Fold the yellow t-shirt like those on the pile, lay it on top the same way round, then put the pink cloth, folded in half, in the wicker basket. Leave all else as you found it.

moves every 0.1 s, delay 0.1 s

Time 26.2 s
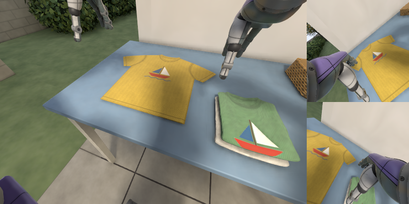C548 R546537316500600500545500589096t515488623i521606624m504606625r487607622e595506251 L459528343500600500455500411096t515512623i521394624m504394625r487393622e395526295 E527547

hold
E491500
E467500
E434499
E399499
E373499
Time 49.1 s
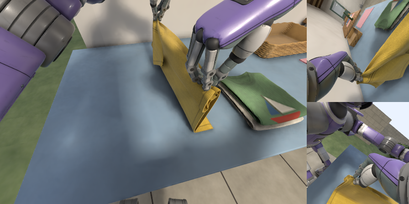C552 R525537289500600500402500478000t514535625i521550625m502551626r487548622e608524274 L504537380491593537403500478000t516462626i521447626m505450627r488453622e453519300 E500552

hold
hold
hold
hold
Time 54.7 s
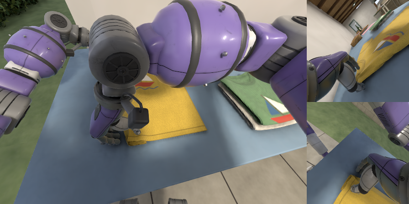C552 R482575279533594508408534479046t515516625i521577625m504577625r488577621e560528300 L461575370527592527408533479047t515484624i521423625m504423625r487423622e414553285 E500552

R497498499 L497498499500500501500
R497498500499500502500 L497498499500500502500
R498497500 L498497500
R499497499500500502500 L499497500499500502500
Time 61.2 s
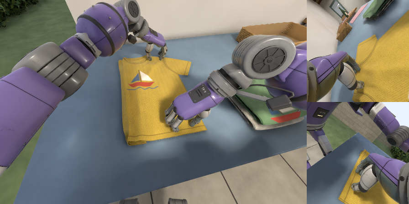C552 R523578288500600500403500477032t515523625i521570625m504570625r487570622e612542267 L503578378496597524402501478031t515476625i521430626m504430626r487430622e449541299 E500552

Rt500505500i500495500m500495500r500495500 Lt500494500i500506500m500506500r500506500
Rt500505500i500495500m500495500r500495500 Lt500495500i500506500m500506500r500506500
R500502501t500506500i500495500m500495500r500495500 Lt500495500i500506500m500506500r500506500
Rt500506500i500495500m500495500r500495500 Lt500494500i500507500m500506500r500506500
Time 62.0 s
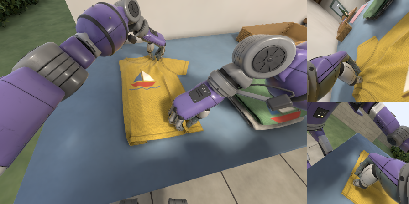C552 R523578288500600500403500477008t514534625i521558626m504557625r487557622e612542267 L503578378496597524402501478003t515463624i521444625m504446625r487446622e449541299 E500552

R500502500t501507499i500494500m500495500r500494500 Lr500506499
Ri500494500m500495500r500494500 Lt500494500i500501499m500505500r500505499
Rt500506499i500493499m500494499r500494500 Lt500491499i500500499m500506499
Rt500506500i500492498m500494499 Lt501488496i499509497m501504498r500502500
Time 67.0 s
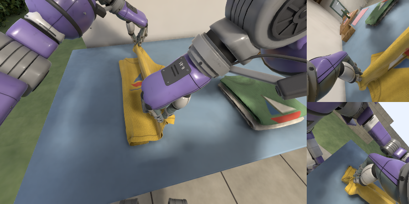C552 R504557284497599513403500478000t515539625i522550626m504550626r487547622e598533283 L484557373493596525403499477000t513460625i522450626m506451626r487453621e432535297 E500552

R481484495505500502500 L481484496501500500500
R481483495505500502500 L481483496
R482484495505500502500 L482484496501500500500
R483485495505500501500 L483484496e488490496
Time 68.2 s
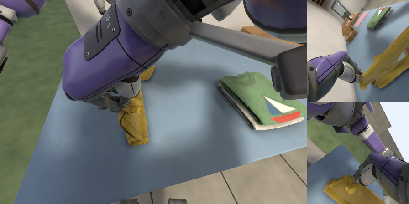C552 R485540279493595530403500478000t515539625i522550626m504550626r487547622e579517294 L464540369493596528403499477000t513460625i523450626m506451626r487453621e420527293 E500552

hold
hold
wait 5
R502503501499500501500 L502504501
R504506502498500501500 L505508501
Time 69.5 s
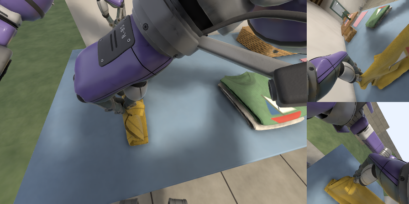C552 R488543280490596528403497478000t515539625i522550626m504550626r487547622e583522293 L467543369492596528402499478000t513460625i523450626m506451626r487453621e421528293 E500552

R515506504494499505500e525515486 L515507503499500503500
R517506505494499505500e526516484 L516506504499500503500
R516507505494500505500 L516506504499500503500
R515509504494500505500 L514508503499500504500
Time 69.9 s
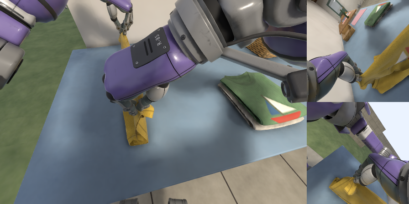C552 R493546281484597520403489477000t515539625i522550626m504550626r487547622e592528287 L473546371488596527403494478000t513460625i523450626m506451626r487453621e426528295 E500552

R513510504495499505500 L513509503500500504500
R512511503495499505500m501489494 L512511503499500504500
R511513503494499505500 L511513502499500503500
R510514503494499505500 L510514502499500503500
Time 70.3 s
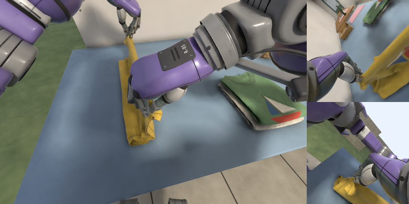C552 R499550282477596513405480478000t515539625i522550626m506550626r487547622e600536281 L478550372483595525403489478000t513460625i523450626m506451626r487453621e432528297 E500552

R510514503495499505500 L509514502499500503500
R510515503495499505500 L510514502499500504500
R510514503495499505500 L510514502499500504500
R510513503495499504500 L509513503499500503500
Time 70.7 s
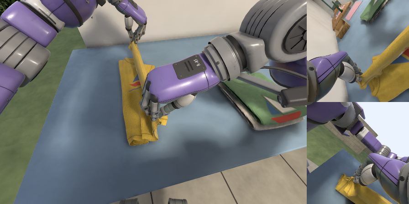C552 R503555283469595505407471478000t516539625i522550626m508550626r487547622e606543274 L482555373478595524404484478000t513460625i523450626m506451626r487453621e436529298 E500552

R510513503496499504500 L510512503499500503500
R510512502496499504500 L509512502499500503500
R509512502496499504500 L510512501499500503500
R508511502497499504500 L508511502499500503500
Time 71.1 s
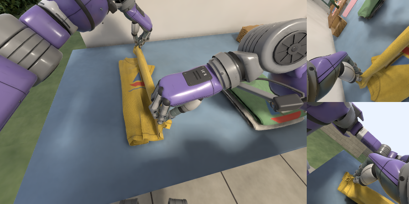C552 R506561284464593498409464479000t516539625i522550626m508550626r487547622e610547267 L486561374474594522405479478000t513460625i523450626m506451626r487453621e441530299 E500552

R508511502497500504500 L509510502500500503500
R508509502498500503500 L507508502500500503500
R505506502 L505506501
R502502501
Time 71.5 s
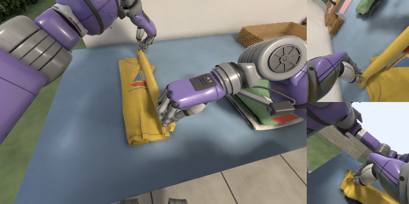C552 R510565285458591494411458480000t516539625i522550626m508550626r487547622e613550261 L489565374470593521406474478000t513460625i523450626m506451626r487453621e446530300 E500552

hold
hold
hold
R503502500499499501500 L503502500501500500500
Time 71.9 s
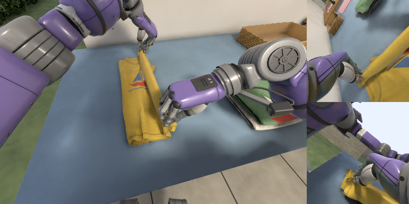C552 R510565285459591494411458480000t516539625i522550626m508550626r487547622e613550261 L489565374470593521406474478000t513460625i523450626m506451626r487453621e446530300 E500552

R505505501498499501500 L506504501502501501500
R507506502497499501500e503499495 L508506501502501502500
R508507502 L509506502502501502500
R510506502498499501500 L509506502503500501500
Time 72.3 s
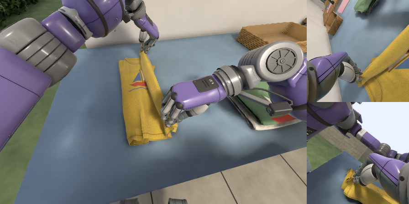C552 R512567285458590492412457480000t516539625i522550626m508550626r487547622e614551260 L491567375469592523406474479000t513460625i523450626m506451626r487453621e447531300 E500552

R510506502 L509506502503501501500
R511506503 L510506502503501501500
R511506503 L511506502503501501500
R511505503 L512505502
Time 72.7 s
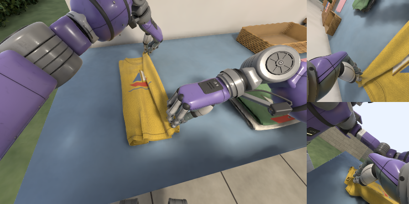C552 R516569286457590490413456480000t516539625i522550626m508550626r487547622e615551257 L495569376467591527406473479000t513460625i523450626m506451626r487453621e450532300 E500552

R511505502 L511505502502501500500
R510506502500500499500 L510506502503501500500
R509507502500500498500 L509508501
R507508502 L508508501502500501500
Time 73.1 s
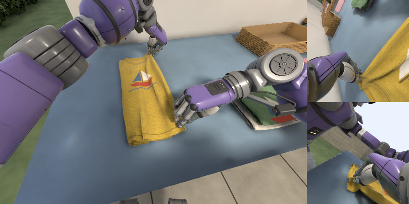C552 R520572287457590490413456480000t516539625i522550626m508550626r487547622e617550254 L499572377467589531406473479000t513460625i523450626m506451626r487453621e452534300 E500552

R507508501500500498500 L507508502502500501500
R506508501 L507508501
R505507501501500498500 L505507501501501500500
R503505501 L503505501
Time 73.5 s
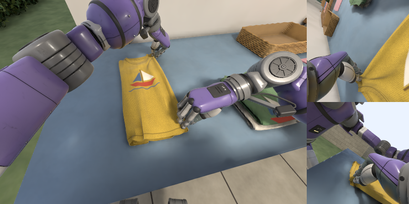C552 R523575288459591490412458480000t516539625i522550626m508550626r487547622e618550253 L502575377467588533406473478000t513460625i523450626m506451626r487453621e454535300 E500552

L501502501501500500500e498498500
L500500500
hold
hold
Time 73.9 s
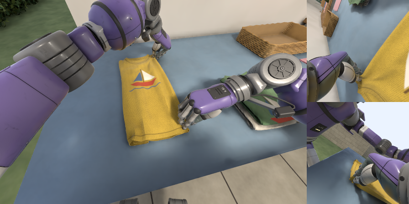C552 R524576288460591491411459479000t516539625i522550626m508550626r487547622e618550252 L503576378467588534406473478000t513460625i523450626m506451626r487453621e454535300 E500552

hold
Rt504536482i497479490m497490494r500501500 Lt506463481i496521489m499510494r500499500
R501499500t502520491i498496498m496501497r499508501 Lt504480491i498505498m499498498r499491501
Rt500491499i499515501m496518500r498527502 L501499501500500499500t503509499i499485501m499483500r499479502
R501498501500500499500t500474500i500529500m498526500r499532501 Lt503524500i500472501m501473501r500473501
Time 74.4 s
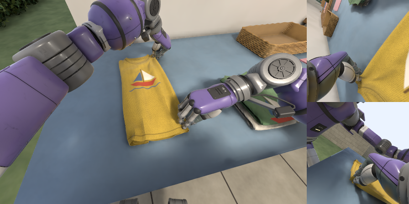C552 R524576288460591490411459479000t515539625i521551626m506551626r487549622e618550252 L503576377467588534406473478000t512459625i522448626m502450625r487451622e454535300 E500552

R501498501t500470500i500525499m499522500r500523499 Lt503531500i499474498m501478500r500481500
Rt500480500m500514500r502510498 L501499500t500522500i499483498m501485500r501491499
R502499500501500499500t500494500 L502499500500500499500t500508499i499495498r501493499
R502498500 L502498500t500501500i500499500m500497500
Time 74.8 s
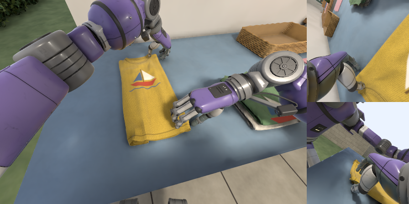C552 R524575288461592490411460479049t515514624i521579626m504577625r487579623e618550253 L504576378467588534406474478048t515485624i521421625m504423625r487426622e455535300 E500552

R502498500500500498500t500501500 L501498501501500499500
R501498500500500498500 L501498501501500499500
R501498500500500498500 L501499500500500498500
R502498501501500498500 L502498500
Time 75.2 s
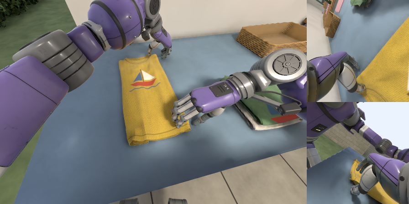C552 R525575288463593491410462479051t515514624i521580625m504579626r488580622e618549253 L504575378469588535406475478051t515486624i521420625m504421626r488420622e454535300 E500552

R502497501501500498500 L502497500500500499500
R501497500501500498500 L501496500501500499500
R500495500501500496500 L500495500500500497500
R499494500501500494500 L499494500499500495500
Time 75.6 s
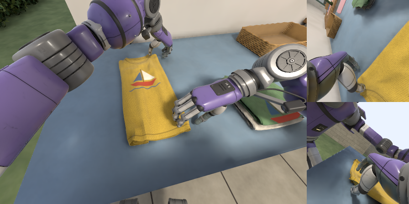C552 R526574289466594492409465479051t515514624i521580625m504579626r488580622e618548253 L505574378471589535405477478051t515486624i521420625m504420625r488420622e454535300 E500552

R498491500501500493500 L499491500499500494500
R498488499501500493500 L498488500499500494500
R498485499502500493500 L498486500499499494500
R498484499502500493500 L498485501499499494500
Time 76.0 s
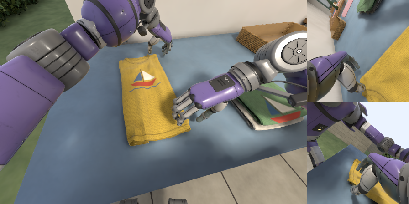C552 R526570289475597494406474478051t515514624i521580625m504579626r488580622e617546257 L505570378477591534404484478051t515486624i521420625m504420625r488420622e452535300 E500552

R497483500502500493500e494489515 L498483500499500494500
R497484500501500493500 L497483500499500494500
R498489500 L498488500
hold
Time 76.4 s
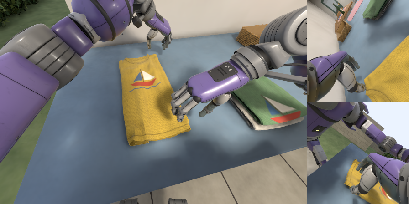C552 R525564289485599496404484478051t515514624i521580625m504579626r488580622e615542262 L504564378485593532403492478051t515486624i521420625m504420625r488420622e449533300 E500552

R501499500500500500500
hold
Rt500498500i500502500m500503500r500502499 L499500500t500502500i500498500m500498500r500497500
R499499503500502500500 L497499497499497499500
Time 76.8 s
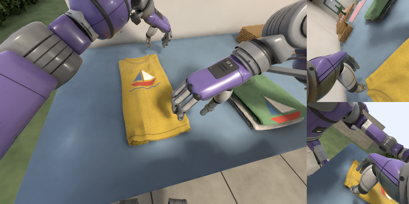C552 R525562289486599497404485478051t515514624i521580625m504579626r488580622e614542263 L504562378486594532403493478051t515486624i521420625m504420625r488420622e449532300 E500552

R499499507499505499500m500502500r500502500 L494499493498494498500
R498498510499508499500 L491499490498492498500
R498498511499509499500 L489498489498491498500
R498497513499510499500 L488497488498490498500
